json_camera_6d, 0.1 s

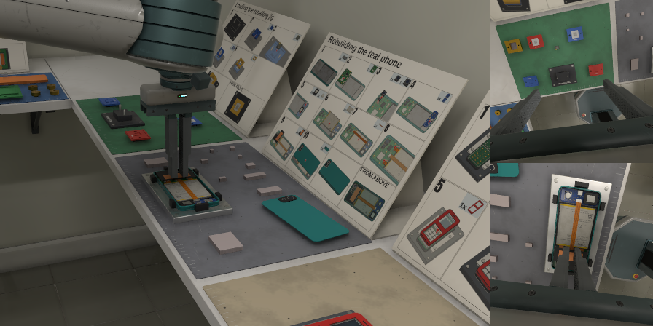R -126 13 1158, -4 93 38, -91 12 -40, 9. L -260 -326 1410, -4 93 38, 39 36 -85, 128. Base. Camera 1314, 4 -93 -38
{"right": {"position": [-0.126, 0.013, 1.158], "rotation": [0.412, 0.356, -0.838, -0.910, 0.123, -0.395], "gripper": 0.009}, "left": {"position": [-0.260, -0.326, 1.410], "rotation": [0.920, -0.109, 0.376, 0.389, 0.363, -0.847], "gripper": 0.128}, "base": [0.000, 0.000, 0.000]}

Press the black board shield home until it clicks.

{"right": {"position": [-0.130, 0.011, 1.164], "rotation": [0.413, 0.357, -0.838, -0.910, 0.125, -0.395], "gripper": 0.010}, "left": {"position": [-0.260, -0.326, 1.410], "rotation": [0.920, -0.109, 0.376, 0.389, 0.364, -0.846], "gripper": 0.128}, "base": [0.000, 0.000, 0.000]}
